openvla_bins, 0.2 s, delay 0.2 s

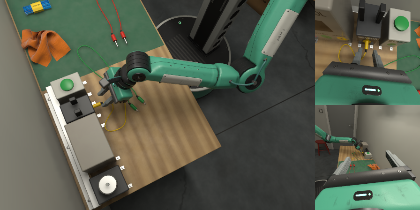R -262 -740 721, 9 97 -22, -87 -3 -50, 110. L -189 -22 865, -63 44 64, -39 -89 23, 33. Base. Camera 1706, 11 -30 -95

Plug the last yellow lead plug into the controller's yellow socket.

128 128 128 128 128 128 255 134 115 132 123 142 171 94 128 128 128
